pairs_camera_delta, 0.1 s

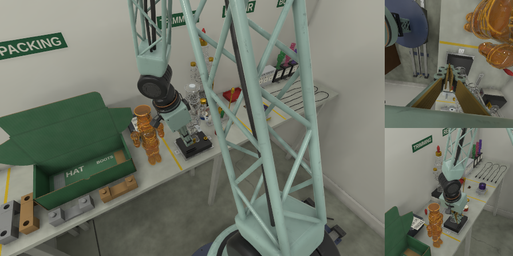R -20 53 801, 25 57 79, -50 -62 60, 1. Camera 1486, 0 -70 -72

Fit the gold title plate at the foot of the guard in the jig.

position x=+1 y=+3 z=+4 rotation rx=-0.1 ry=+0.1 rz=+0.0 grip=-1
